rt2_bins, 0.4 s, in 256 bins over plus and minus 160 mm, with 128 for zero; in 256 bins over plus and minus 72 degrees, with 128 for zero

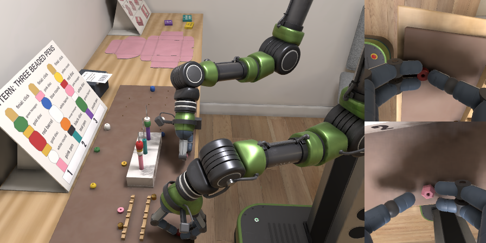R 461 106 24, 0 2 -100, -5 -100 -2, 24, tips 0 -21 129, 12 20 131, -12 20 130. L 463 371 12, 7 1 -100, 100 4 7, 7, tips 0 12 129, 12 -12 130, -12 -12 130. Base. Camera 423 858 666, 5 -82 -57, -100 -6 0

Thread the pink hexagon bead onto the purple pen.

0 128 127 124 128 128 128 207 128 128 128 128 128 128 128 128 128 128 128 128 128 128 128 247 128 128 128 128 128 128 128 128 128 128 128 128
